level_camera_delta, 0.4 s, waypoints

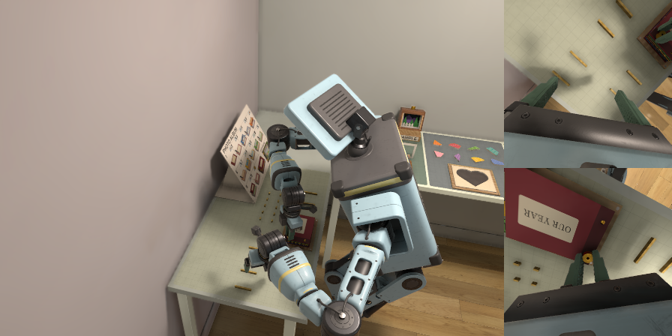R 150 1177 1080, 0 100 0, 34 0 -94, 18. L 37 1109 873, -10 94 34, 97 1 26, 106. Base. Camera 1222, 0 61 79, 100 0 0

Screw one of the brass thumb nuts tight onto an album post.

R501501501500600500493 L500500500 B500500500
